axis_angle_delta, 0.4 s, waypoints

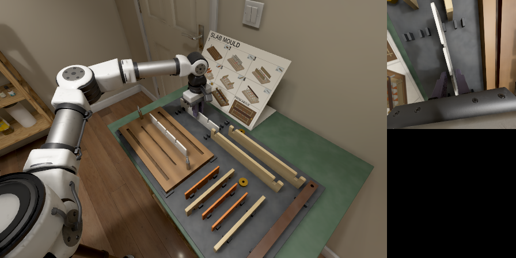R 780 208 60, 0 0 -100, -100 0 0, 21. Base. Camera 412 -240 596, 40 53 -74, 77 -64 -4

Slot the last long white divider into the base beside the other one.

position: 0.0 0.0 -0.2; rotation: 0.78 -0.63 0.00 0.5; gripper: 0.0
